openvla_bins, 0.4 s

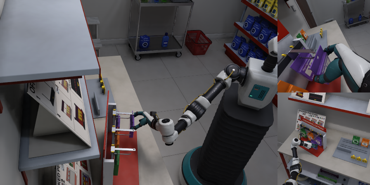R -33 168 1439, -88 36 32, 1 -65 76, 83, tips 15 -1 124, 24 98 126, 6 97 125, -10 43 57, -22 41 52. Base. Camera 1226, 10 -76 -65

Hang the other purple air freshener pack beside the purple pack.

113 130 128 128 128 128 179 128 128 128 128 128 128 128 128 128 128 128 128 128 128 128 128 128 128
